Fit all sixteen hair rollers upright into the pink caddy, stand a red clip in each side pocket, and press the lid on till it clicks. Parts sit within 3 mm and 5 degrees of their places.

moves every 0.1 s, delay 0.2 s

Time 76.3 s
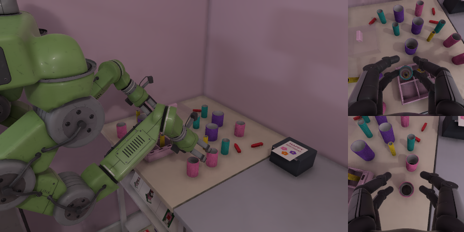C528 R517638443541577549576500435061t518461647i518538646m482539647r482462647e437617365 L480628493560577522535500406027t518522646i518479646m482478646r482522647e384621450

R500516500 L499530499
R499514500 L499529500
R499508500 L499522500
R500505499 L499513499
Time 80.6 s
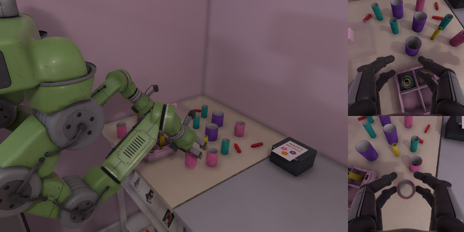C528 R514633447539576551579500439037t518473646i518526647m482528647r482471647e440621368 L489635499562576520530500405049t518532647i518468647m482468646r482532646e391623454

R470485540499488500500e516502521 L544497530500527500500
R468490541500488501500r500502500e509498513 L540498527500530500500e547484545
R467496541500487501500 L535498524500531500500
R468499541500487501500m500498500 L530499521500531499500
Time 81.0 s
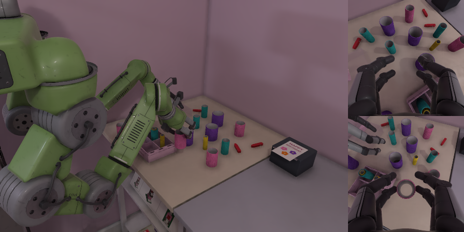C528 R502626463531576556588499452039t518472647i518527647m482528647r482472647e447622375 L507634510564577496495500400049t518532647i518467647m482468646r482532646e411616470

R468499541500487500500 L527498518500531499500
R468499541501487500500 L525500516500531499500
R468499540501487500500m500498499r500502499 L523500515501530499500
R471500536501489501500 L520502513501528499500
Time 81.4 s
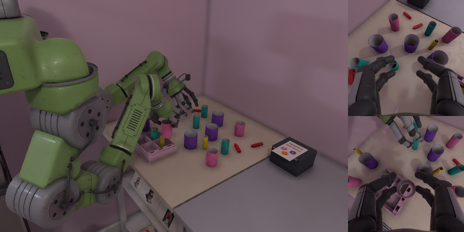C528 R489626481521577560595499469039t518472647i518527647m482528647r482472647e449619384 L519634518556577469452499412049t518532647i518467647m482468646r482532646e428605488

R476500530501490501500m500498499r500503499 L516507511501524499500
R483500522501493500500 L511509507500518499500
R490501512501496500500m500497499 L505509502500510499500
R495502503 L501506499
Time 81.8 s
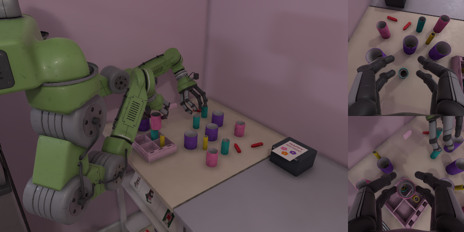C528 R479626494512577563598499482039t518472647i518527647m482528647r482472647e450618392 L526636522543576451425500434049t518532647i518467647m482468646r482532646e441590501

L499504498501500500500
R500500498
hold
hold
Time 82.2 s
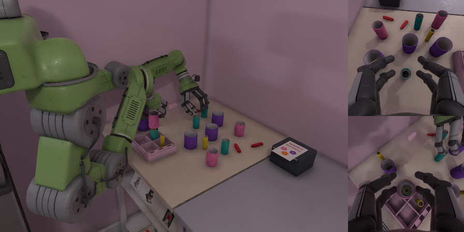C528 R478626495511576563599500483039t518472647i518527647m482528646r482472647e450618392 L526638522541576450423500436049t518532647i518467647m482468646r482532646e443589502

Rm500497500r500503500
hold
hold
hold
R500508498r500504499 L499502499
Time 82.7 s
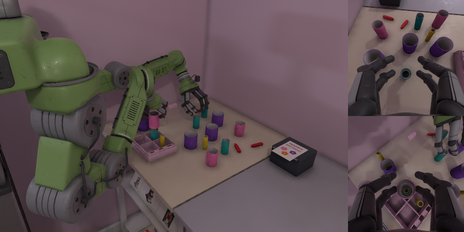C528 R478627495511576563599500483039t518472647i518527647m482528647r482472647e450618392 L526638522541576451423500436049t518532647i518467647m482468646r482532646e443590501

R500518498 L499507499
R500528498 L499513499
R500531499 L499516498
R500530498m500496499 L499514498
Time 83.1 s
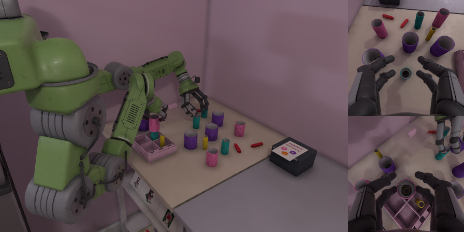C528 R478633495511577563599500483039t518472647i518527647m482528647r482472647e450621390 L526641522541576451423500436049t518532647i518467647m482468646r482532646e443591502

R499526498 L499510498
R499517499 L499505499
R499509499 L499502499
R500503499
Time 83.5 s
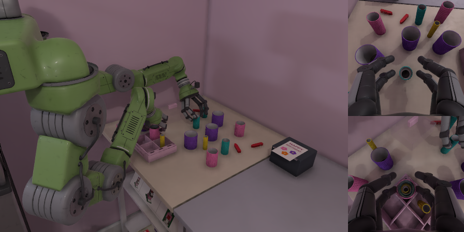C528 R478644495511577563599500483039t518472647i518527647m482528647r482472647e449625387 L526646522541576450423500436049t518532647i518467647m482468646r482532646e443593502

hold
hold
hold
hold
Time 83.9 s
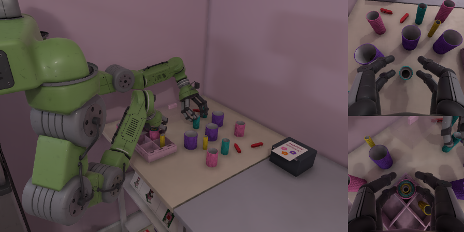C528 R478645495511576563599500483039t518472647i518527647m482528647r482472647e449625387 L526646522541576451423500436049t518532647i518467647m482468646r482532646e443593502

hold
Rm500496499 L499499498
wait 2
Rr500504499
hold
Rt500495500i500506500m500502500r500498499 Lt500494500i500506500m500505500r500495500
Rt500489500i500512500m500509500r500491499 Lt500489500i500511500m500511500r500489500
Rm500511500r500489500 Lt500497499i500505499m500505499r500495499
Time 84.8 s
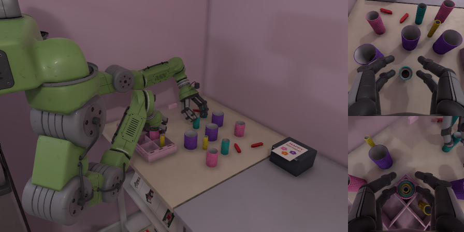C528 R478645495511577563599500483044t518470647i518530647m482529647r482471646e449625387 L526646522541576451423500436043t518529647i518470647m482470646r482530646e443593501

Lt500499500i500501500m500500501r500499500
Lt500497500i500503500m500503500r500497500
Ri500501500 Lt500496499i500505499r500495499
Lt500492498i500512497m500511497r500489497
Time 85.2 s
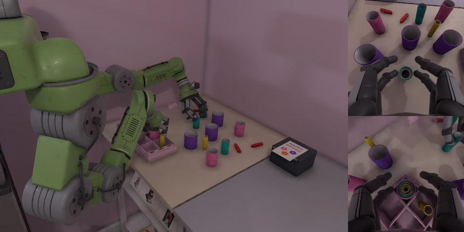C528 R478645495511576563599500483061t518462647i518538647m482538646r482462646e449625387 L526646522541576451423500436033t518524646i518475647m482475646r482525646e443593501

Lt500499500i500502500m500502500r500498500
Lt500498500i500503500m500505499r500496500
Lt500495499i500507498m500511497r500490498
R499494499 L499495498t500491497i500513495m500516495r500485495
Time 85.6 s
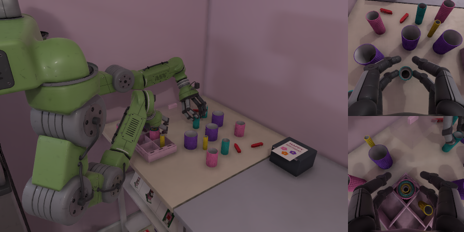C528 R478645495511576563599500483061t518462647i518538647m482539646r482461646e449625387 L526646522541576451423500436023t518520646i518481646m482478646r482522646e443593501

R499486499 L499488498t500503502i500496502m500500501r500500501
R505476495500498500500 L496476495t500506502i500491503
R515469489500495500500 L492465491
R527473481500493500500 L486462483e488501487
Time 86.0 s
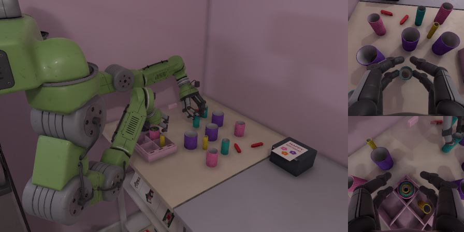C528 R479640494511576564599500484061t518462647i518538647m482539646r482461646e449623387 L526641522542577451423500436020t518519646i518483646m482478647r482523647e442592501

R537485474500490500500e515501502 L479465474500499500500e493502492
R544496470500489500500 L473475467e478513476
R546500469500488500500 L469484463r500498499
R546499470500488500500 L468490461499500500500m500502499
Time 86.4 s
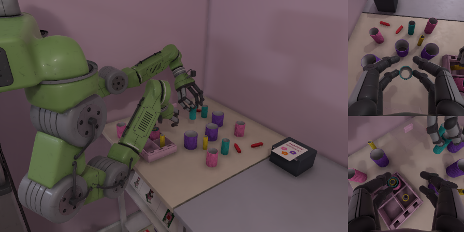C528 R492633485502576564600500497061t518462647i518538647m482539646r482461646e454622387 L518628513542577452424501434027t518521646i518479646m482477647r482523647e434595493

R545500470499488500500 L467496461499500501500
R545499470500488499500 L467499461499500501500
R545499470500489499500 L467500461499500501500e470515472
R545500469500489500500e518493502 L467500461498500501500m500502499r500498499e473521474
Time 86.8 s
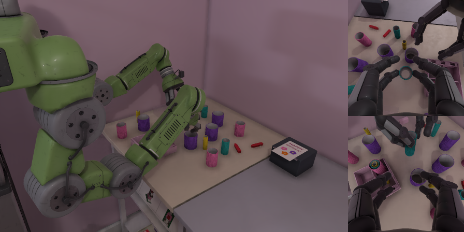C528 R511633473491576564599500515061t518462647i518538647m482539646r482461646e464618388 L505625498544577453426502433027t518521646i518479646m482478647r482522647e421601480

R545500469499489500500e537487504 L467500462498500501500
R540503473499489500500 L471501466499500501500
R531507480499492500500 L477501473
R518512487500496500500 L484502481m500503500r500497500
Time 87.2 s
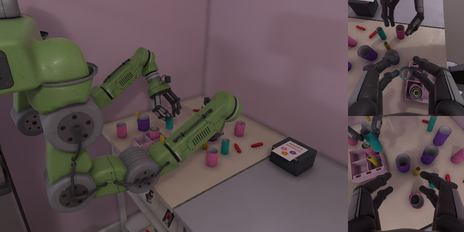C528 R529633461480576562595500530061t518462647i518538647m482539646r482461646e477613388 L492625483545577454427501432027t518521646i518479646m482478646r482522646e409609469

R508510495500498499500 L490503490
R501506499 L495503496
hold
hold
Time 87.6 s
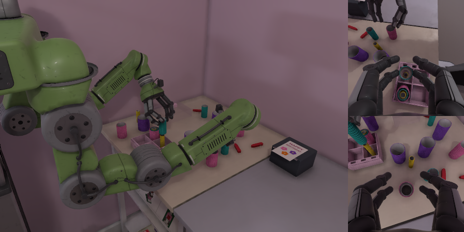C528 R534638457477576561594500535061t518462647i518538647m482539646r482461646e481613388 L488626478544577453427501432027t518521646i518479646m482478647r482522647e404610465

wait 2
Lm500503499r500496499
hold
L499500500
hold
R499499500
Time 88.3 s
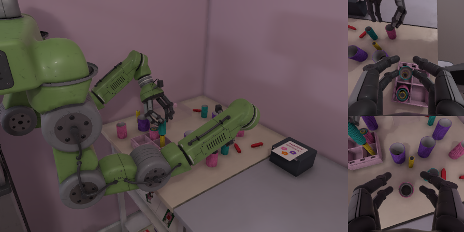C528 R534638458478576561594500535061t518462647i518538647m482539646r482461646e481613388 L488627478544577453426500432027t518521646i518479646m482478647r482522647e404610465

Lm500504499
hold
R499500500 L499501500
R499503500 L499508500
R499507500 L500517500
R498513499 L500526500r500496498
R498517499 L499531500
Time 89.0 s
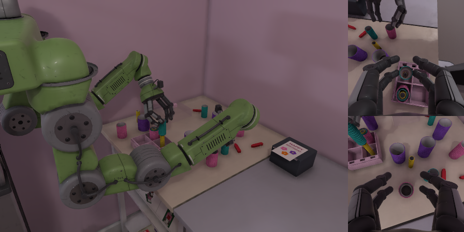C528 R534638458478576561594500535061t518462647i518538647m482539646r482461646e481614388 L488629478543577453426500432027t518521646i518479646m482478647r482522647e404612465

R499515499 L499531500
R500511499 L499526499r500496499
R499506500 L499517499
R499503500 L499510499
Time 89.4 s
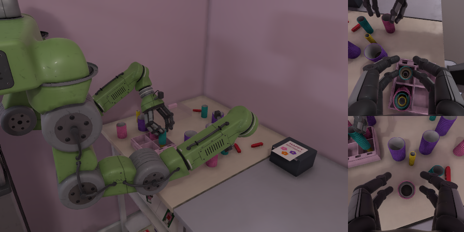C528 R534645458478576561594500535061t518462647i518538647m482539646r482461646e480617388 L488641478543577453426500432027t518521646i518479646m482478647r482522646e402618463

L499503500
Le501509501
Lm500504499e501507502
Lr500496500
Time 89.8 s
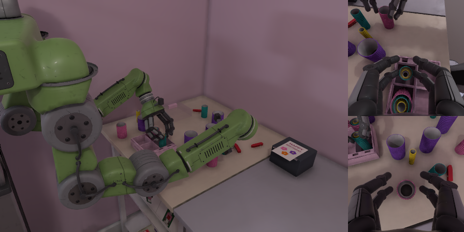C528 R534646458478576561594500535061t518462647i518538647m482539646r482461646e480617388 L488645478544577453426500432027t518521646i518479646m482478647r482522646e402619463

hold
Rt500503500i500497500m500497500r500503500 Lt500504500i500496500m500501499r500499500
Rt500508500i500492500m500492500r500508500 Lt500509500i500491500m500494499r500506499
Rt500502500i500498500m500498500r500502500 Lt500509500i500491500m500492499r500508499
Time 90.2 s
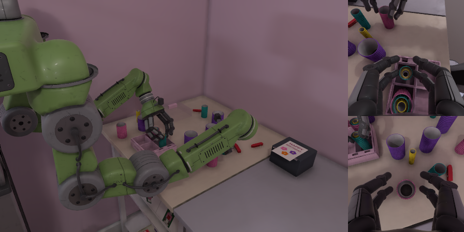C528 R534646458478576561594500535061t518462647i518538647m482539646r482461646e480617388 L488645478544577453426500432027t518521646i518479646m482478647r482522647e402620463

Rt500506499i500492499m500492499r500508499 Lm500492499r500508499
Rt500504500i500496500m500496500r500503500 Lm500495500r500505500
Rt500505500i500495500m500495500r500505500 Lm500497501r500502501
Rt500500501i500499500m500499500r500500501 Lm500499501r500501501
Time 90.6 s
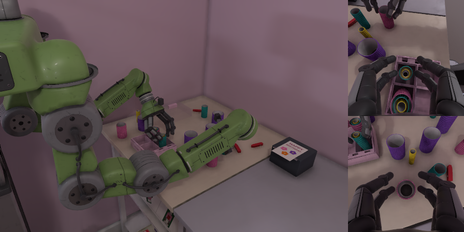C528 R534646458478576561594500535046t518469646i518531646m482531646r482469646e480617388 L488645478544577453426500432045t518531646i518470646m482470645r482530646e402620463

Rt500505499i500492498m500492499r500508499
Rt500502500i500498500m500498500r500502500
Rt500503499i500496499m500497499r500504499
Rt500499500i500502501m500499500r500501500 L499498500
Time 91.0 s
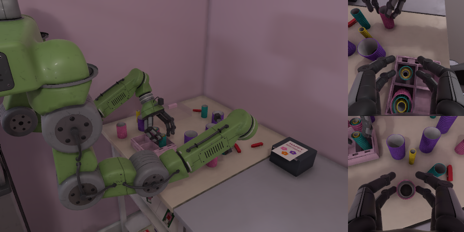C528 R534646458478576561594500535036t518473646i518526646m482528646r482471646e480617388 L488645478544577453426500432046t518531646i518469646m482469646r482531647e402620463

R499496500r500502500 L499489500500499500500
R499491500m500499501 L501479501500497500500
R498484500 L510472506500489499500
R496477501m500498500r500503500 L520472512499480499500
